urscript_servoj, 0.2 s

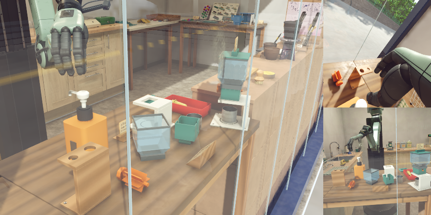R joints 31 11 130 -22 -93 25, 500 -324 280, 18 -17 -97, 41 -88 23, 56, tips 19 19 148, 28 94 150, 5 94 150, -16 94 146. Torso joints 821. Camera 1003 -984 490, -35 86 -37, 92 38 1
servoj([0.5391, 0.1888, 2.2634, -0.3779, -1.6261, 0.4284])
rq_move(131)
set_thumb([0.019, 0.019, 0.148])
set_index([0.028, 0.094, 0.150])
set_middle([0.005, 0.094, 0.150])
set_ring([-0.016, 0.094, 0.146])
set_torso([0.821])

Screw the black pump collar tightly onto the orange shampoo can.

servoj([0.5757, 0.2033, 2.2229, -0.2977, -1.4630, 0.3812])
